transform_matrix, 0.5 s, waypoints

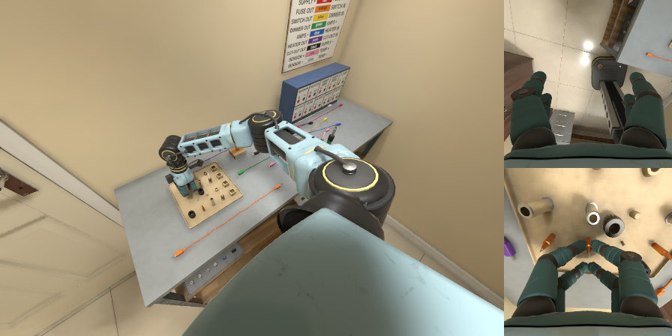R 543 -190 30, 1 10 -100, -99 15 0, 4, tips 18 -9 130, 19 11 131, -19 6 129, -19 -6 129. L 391 270 327, 0 0 -100, 0 -100 0, 112, tips 19 66 131, 19 -66 131, -19 -66 131, -19 66 131. Base. Head -52 50. Camera 102 -60 617, 40 -51 -76, -78 -62 0
right matrix: -0.149 -0.989 0.013 0.543 -0.984 0.150 0.099 -0.190 -0.100 0.002 -0.995 0.030; gripper: 0.004; thumb: 0.018 -0.009 0.130; index: 0.019 0.011 0.131; middle: -0.019 0.006 0.129; ring: -0.019 -0.006 0.129
left matrix: 1.000 0.001 -0.002 0.391 0.001 -1.000 -0.001 0.270 -0.002 0.001 -1.000 0.327; gripper: 0.112; thumb: 0.019 0.066 0.131; index: 0.019 -0.066 0.131; middle: -0.019 -0.066 0.131; ring: -0.019 0.066 0.131
base: 0.000 0.000 0.000
head: -0.901 0.864

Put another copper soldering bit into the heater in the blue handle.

right matrix: -0.150 -0.989 0.013 0.535 -0.984 0.150 0.098 -0.204 -0.099 0.001 -0.995 0.073; gripper: 0.000; thumb: 0.018 -0.002 0.127; index: 0.019 -0.001 0.126; middle: -0.019 -0.001 0.125; ring: -0.019 0.002 0.125
left matrix: 1.000 0.001 -0.003 0.391 0.001 -1.000 0.000 0.270 -0.003 0.000 -1.000 0.327
head: -0.899 0.865
